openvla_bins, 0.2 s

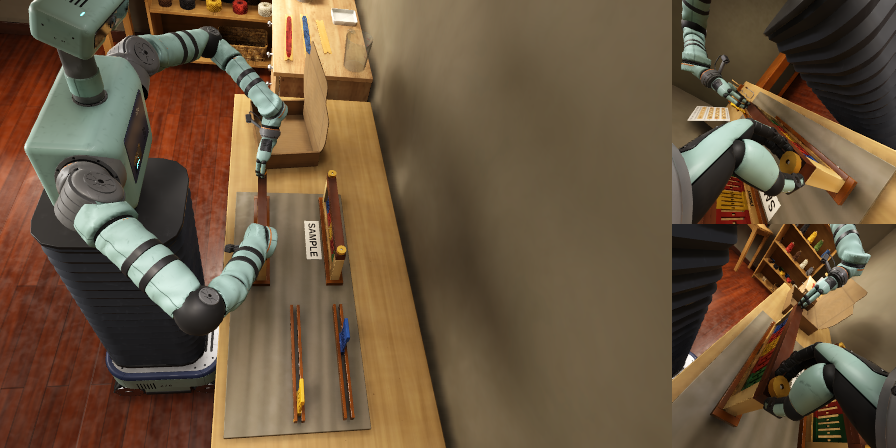R -212 73 1287, -14 62 77, 8 -77 63, 28, tips 12 19 105, 20 59 105, 6 60 105. L -239 -175 1474, -14 60 79, 8 -78 62, 28, tips 12 -19 105, 20 -59 106, 5 -59 106. Base. Camera 2058, 14 -61 -78

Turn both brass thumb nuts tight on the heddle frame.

129 128 128 140 82 69 87 128 128 128 128 128 128 128 128 128 128 127 129 140 81 70 88 128 128 128 128 128 128 128 128 128 128 128 128
